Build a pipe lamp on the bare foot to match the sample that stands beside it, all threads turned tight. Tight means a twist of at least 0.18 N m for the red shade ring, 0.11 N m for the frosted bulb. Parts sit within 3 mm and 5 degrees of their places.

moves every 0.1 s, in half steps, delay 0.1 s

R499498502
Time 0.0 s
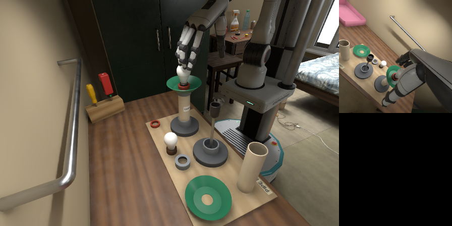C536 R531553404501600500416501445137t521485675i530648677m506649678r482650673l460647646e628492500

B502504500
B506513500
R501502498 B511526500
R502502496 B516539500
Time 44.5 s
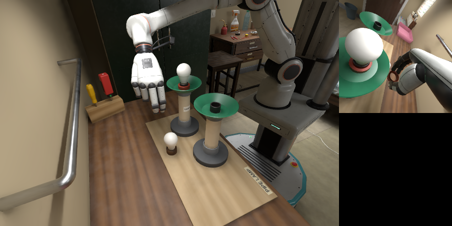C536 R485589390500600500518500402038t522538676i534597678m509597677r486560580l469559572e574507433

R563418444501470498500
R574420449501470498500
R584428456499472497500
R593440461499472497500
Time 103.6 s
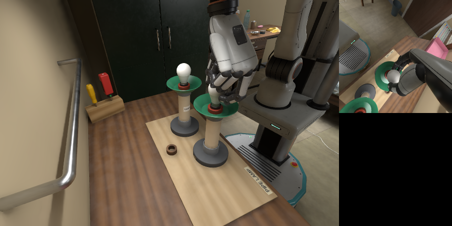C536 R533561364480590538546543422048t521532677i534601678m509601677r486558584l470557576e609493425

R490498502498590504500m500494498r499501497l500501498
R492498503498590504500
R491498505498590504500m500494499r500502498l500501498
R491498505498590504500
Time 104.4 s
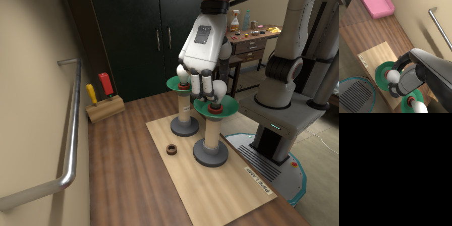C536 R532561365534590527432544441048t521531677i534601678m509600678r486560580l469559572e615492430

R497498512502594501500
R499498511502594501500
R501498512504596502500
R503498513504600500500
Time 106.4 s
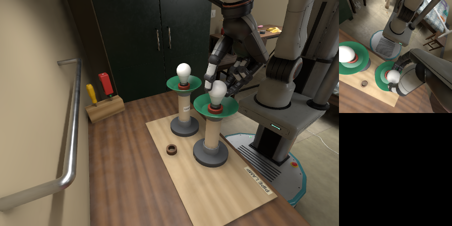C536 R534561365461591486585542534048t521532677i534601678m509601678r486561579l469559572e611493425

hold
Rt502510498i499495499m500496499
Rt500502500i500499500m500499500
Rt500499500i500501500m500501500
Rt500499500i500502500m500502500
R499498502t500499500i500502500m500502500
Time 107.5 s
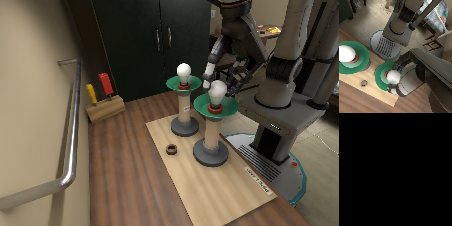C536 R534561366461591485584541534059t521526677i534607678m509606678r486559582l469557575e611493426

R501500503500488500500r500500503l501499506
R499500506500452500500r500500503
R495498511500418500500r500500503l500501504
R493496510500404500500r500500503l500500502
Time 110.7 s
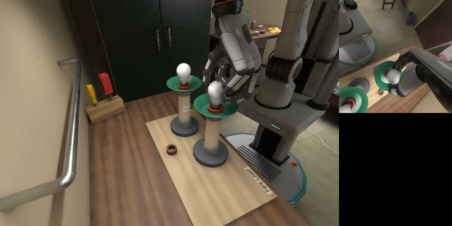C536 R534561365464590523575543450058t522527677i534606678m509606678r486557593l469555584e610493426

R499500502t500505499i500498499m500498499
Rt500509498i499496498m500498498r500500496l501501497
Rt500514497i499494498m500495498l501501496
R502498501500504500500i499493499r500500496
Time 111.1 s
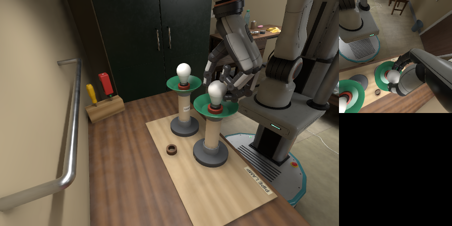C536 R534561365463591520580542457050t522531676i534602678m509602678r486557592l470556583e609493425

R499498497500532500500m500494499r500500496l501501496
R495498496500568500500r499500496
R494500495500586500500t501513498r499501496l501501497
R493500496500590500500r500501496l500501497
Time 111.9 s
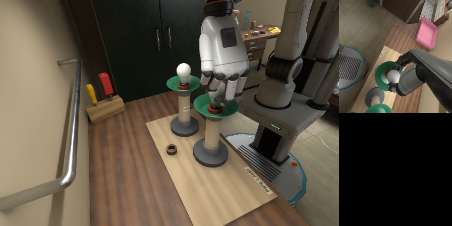C536 R533561364496590543513543411048t522532676i534602678m509601678r486558582l470558575e610493426

R491498505498590504500
R492498507499588502500
R492500507499588502500r500502499
R494500508501588503500
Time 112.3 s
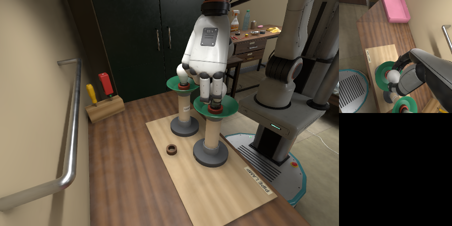C536 R533562365525590536452544424048t522532677i534601678m509601678r486560580l469559573e613492429

R495498511501590503500
R495498511501592503500
R497500512501592503500
R499500511502594501500
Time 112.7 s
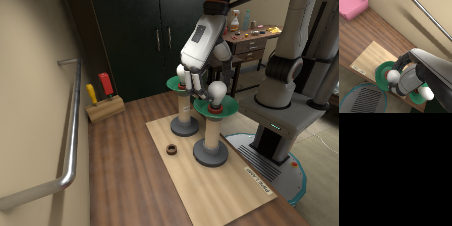C536 R532562365542590512414543472048t522532677i534601678m509601678r486561580l469559573e617491431

R501498512503598499500
R503500513503600499500
R505500512503602499500
R506498510503606499500
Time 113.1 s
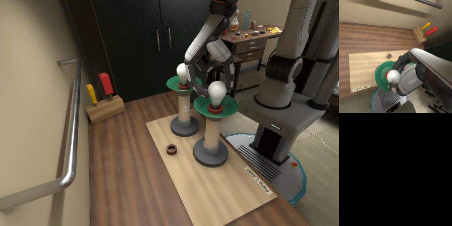C536 R532562366539590481418543539048t522532677i533601678m509601678r486561580l469559573e619491433

R507500508503604499500
R510500507503604499500
R511500505502606496500
R510500503502604496500
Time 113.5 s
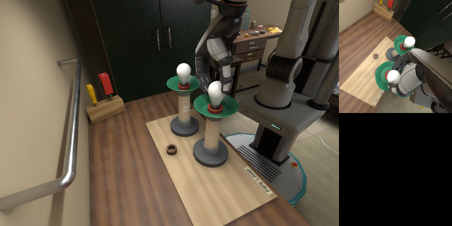C536 R533562366512591459472542586048t521532677i533601678m509601678r486561580l469559573e618491432

R512500499502604496500
R513500497499606497500
R511500496499604497500
R507500495499596497500
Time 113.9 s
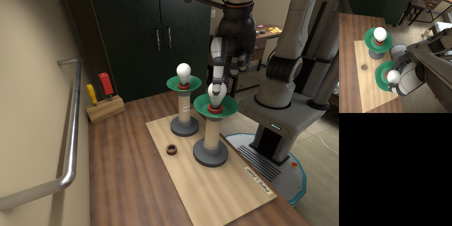C536 R533562366479591464543542580048t520532677i533601678m509601678r486561580l469559573e615492428

R508500493497590496500t505514497
R505500494497570496500
R503500499497536496500t508513498
R502500501
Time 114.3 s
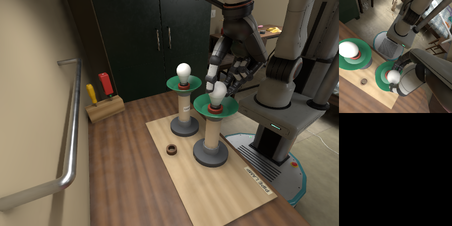C536 R534562366461591485583542538048t517532676i534601678m509602678r486561580l469559573e611493426

Rt509513498m499493498
R500500500498500499500
Rt504508499i499497500m500496499
Rt499501500i500499500m501500500
Rt498499500i500501500m500501500
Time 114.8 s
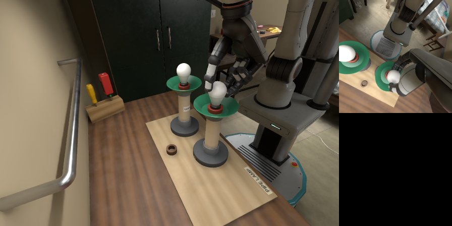C536 R534562366461591485584542535048t519532676i534601678m509602678r486561580l469559573e611493426

Rt499499500i500502500m500502500
Rt499498500i500502500m500502500
Rt500497500i500503500m500503500
Rt501494500i500505500m500504500r500499502l500499502
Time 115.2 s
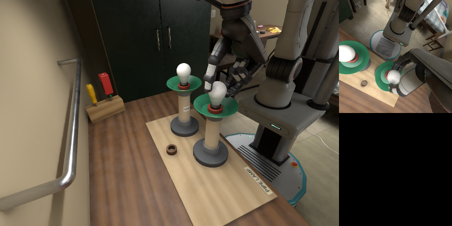C536 R534562366461591485584541534053t518530676i534603678m509605678r486561580l469559573e611493426

Rt502496500r500500505l500499505
Rt502498500r500498505l500498505
Rt502499500r500497509l502496505
R505492504t502496500i500504500m500504500l501497505
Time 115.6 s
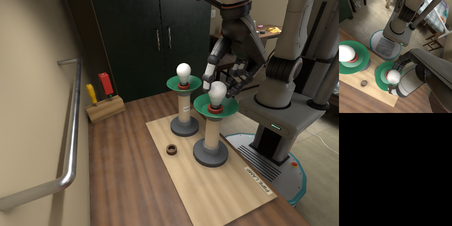C536 R534562366461591485584541534062t520525676i534608678m509608678r486559585l469557578e611493426

R511478505t501490500i500510500m500510500r499501505l501498504
R524458514t500486500i500514500m500514500r500500503
R541438529t500485500i500514500m500514500l501500502
R555432543r500499502
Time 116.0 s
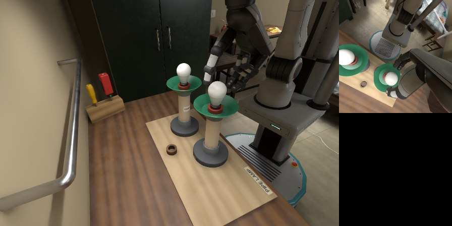C536 R537556367461591485584542534087t521513676i534621678m509621678r486558592l470554583e613492427

R561442548l500501502
R552460543
R536474531
R519488516
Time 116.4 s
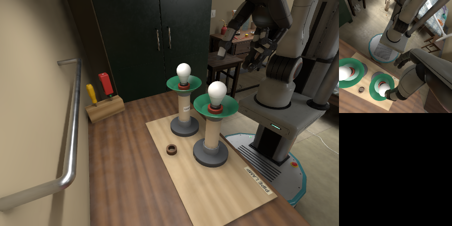C536 R549544377460590484584543534100t521506676i534626678m509627678r486557594l470555585e624491436

R508496506
R501500503
hold
hold
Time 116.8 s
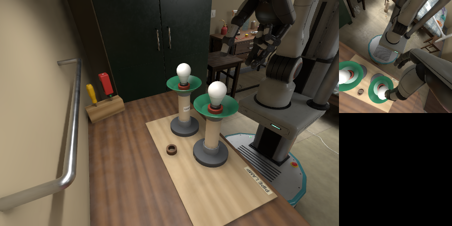C536 R551543378461591485584542534100t521506676i534626678m509627678r486557594l469555585e626491438

hold
R494500499500492500500t500507500i500495500m500495500
R487502496500480500500t500512500i500490500m500489500
R475504488500466500500t500512500i500488500m500488500
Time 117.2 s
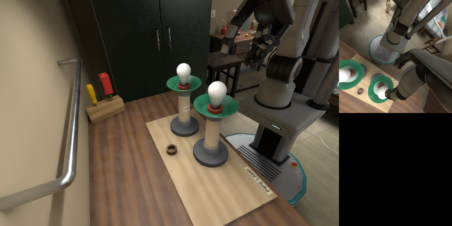C536 R550543378462591483583542538093t521510676i534623678m509624678r486557594l469555585e625491438

R465506481500452500500t500503500i499499500m500499500
R459506480500444500500t500507500i499498500m500498499r500500497l501501498
R457506479499442502500t500502500i500497500m500497500r500499500l501500500
R458508477499442502500t500503500i500496500m500496500r500500499l500500499
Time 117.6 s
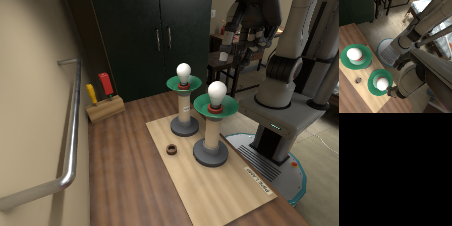C536 R542545373472591470564541565075t521520676i533616678m509616678r486557592l470556584e621491433

R458514477501442503500t500499500r500500501l500500501
R461526479499448502500r500500501
R468538484499458502500
R482550491499476502500
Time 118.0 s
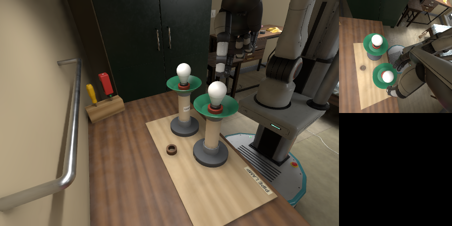C536 R534550367487591461532541585073t521520676i533613678m509614678r486557594l470556585e615492429

R496558498
R504548502
R503532504t500503500i500497500m500497500
R501514503t500508500i500492500m500491500
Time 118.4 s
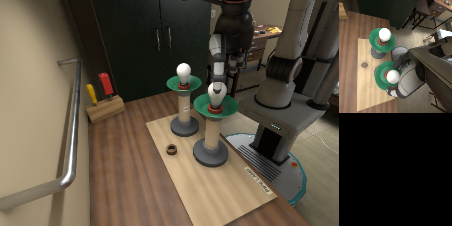C536 R533561366489591460526541587072t521520676i533613678m509613678r486557594l470556585e615492428

R501504503t500512500i500488500m500488500
Rt500511500i500488500m500488500
Rt500510500i500493500m500494500
Rt500498500i500499500m500499500
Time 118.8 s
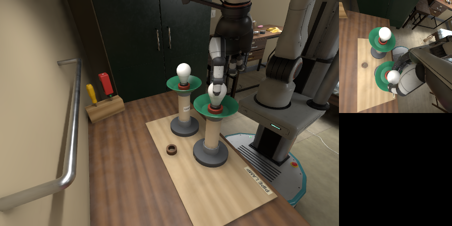C536 R533562366489591460526542587050t521530677i534601679m509601679r486557594l470556585e615492429

Rt500504499i500497499m500497499r500500499l501500499
Rt501510498i500494499m500494498r500500496l501500496
Rt501514497i499493498m499492497
Rr500500496l501501496
Rt501515498i499492499m500491498r500500496l501501496
Ri499492499m500491498r500501496
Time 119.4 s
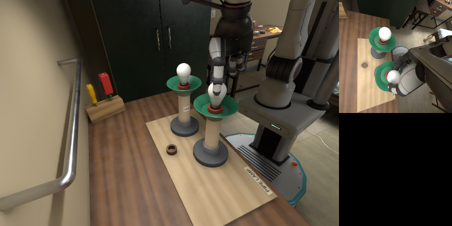C536 R533562366489591460526541587048t521531676i534600678m509601678r486557589l470556580e615492429

Rr500501496l500501497
R502500501500506500500t501515497r500501496l500501497
R504500500500534500500
R508500497500564500500r499501497l500501497
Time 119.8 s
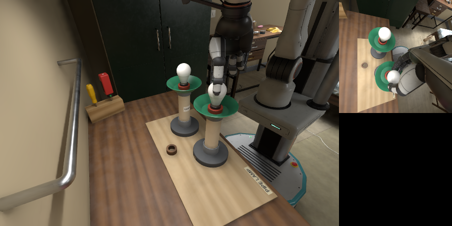C536 R533562366488591460527542587048t521531677i534599678m509601678r486557584l470558576e615492429

R509500495500582500500
R508500493500584500500t507514497r500502498l500501498
R505500494498580499500
R503500495498570499500t511514498i498492498r500502498
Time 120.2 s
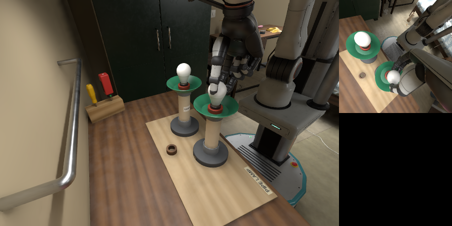C536 R534562366468591474568542560047t515532676i534599678m509600678r486559581l469559573e613492427

R501500498498544499500
hold
R496502503
hold
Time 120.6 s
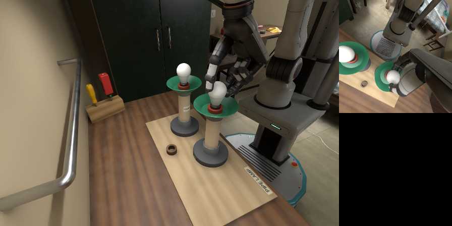C536 R534562366461591486584542534047t518531676i534599678m509600678r486560580l469559572e611493426

R496502503498502499500t509517497i498491498m500491497r499501500
R496502503498504499500t509519497i498489498
R497502501498508499500t510520496m499490497
R497502501500516500500
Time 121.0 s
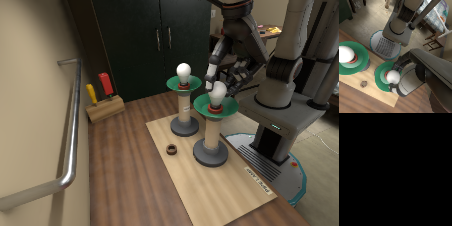C536 R534562366461591486585541533047t518531676i534599678m509599678r486561580l469559572e611493426

R497502501500522500500
R498502499498524499500
R498502499498524499500
Rt512519496i497489497
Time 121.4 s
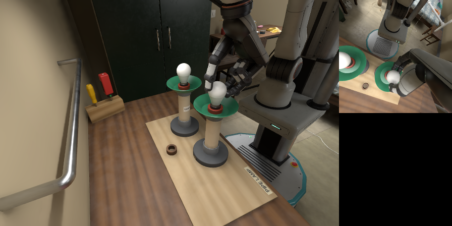C536 R534562365460591492588541522046t518532676i535599678m508599678r485561580l469559572e611493425

R496502503497506501500
hold
hold
Rt510515497i498491498m500494498
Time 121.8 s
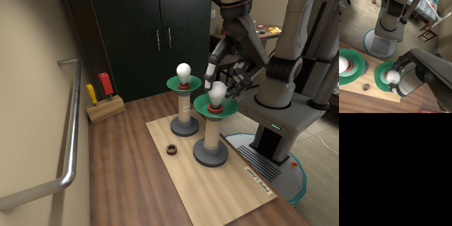C536 R534562365459591494589541517046t518531676i534599678m508598678r485561580l469559572e611493425

Rt503505500i499497500m500498500
Rt500499500i500501500m500501500
Rt500499500i500501500m500501500
Rt500499500i500502500m500502500
Rt500498500i500502500m500502500
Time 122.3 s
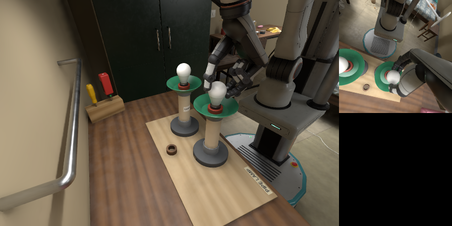C536 R534562365459591494590541516050t518529676i534601678m508601678r485561580l469559572e611493425

Rt501495500i500506500m500506500r500499502l500499502
Rt502494500i500507500m500508500r500498506
Rt502497500i500504500m500506500r500499504l501498507
Rt502500501m500502500r500498509l501499505
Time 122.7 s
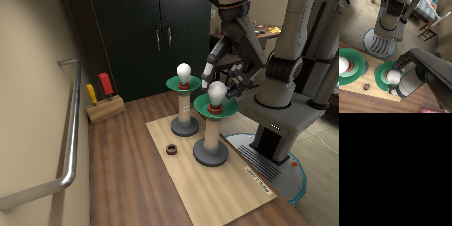C536 R534562365459591494590542516063t519524676i534608678m508608678r486559584l469558575e610493425

R502496501t501499501i500502500m500501500
R510482503t501493500i500508500m500507500r500499507l501498504
R516462508t501487500i500513500m500512500r500500503l501498504
R529434523500490500500t501484500i500515500m500516500r500500502l501499504
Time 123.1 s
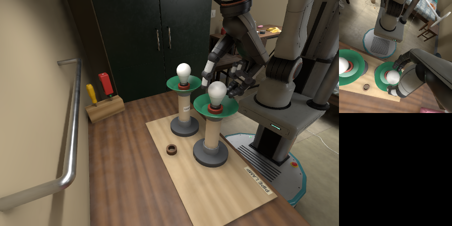C536 R535560366459591494590542516073t521520677i534614678m509614678r486557593l470556581e611493426

R540418537500484500500
R553428546500492500500
R559454547503504499500
R550480534503512499500
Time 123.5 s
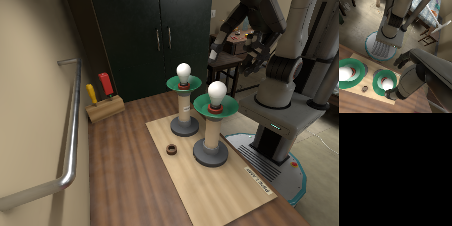C536 R544545373459591490588542521099t522506677i534626678m509627678r486557594l470555584e619491432

R535494519503514499500
R517502511
R506500505
hold
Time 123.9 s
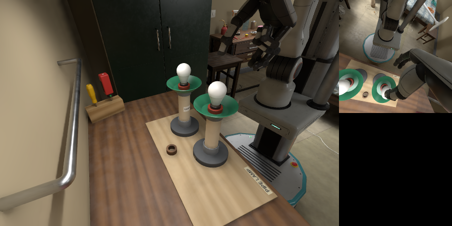C536 R551543377458591494589542516100t522506677i534626678m509627678r486557594l470555584e625491437

hold
hold
hold
hold
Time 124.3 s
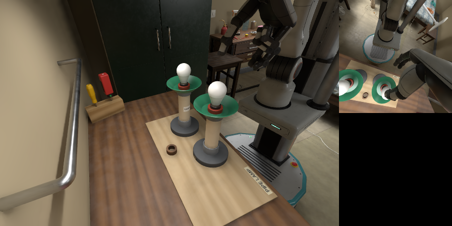C536 R551543377459591494589542516100t522506677i534626678m509627678r486557594l470555584e625491437

hold
hold
hold
hold
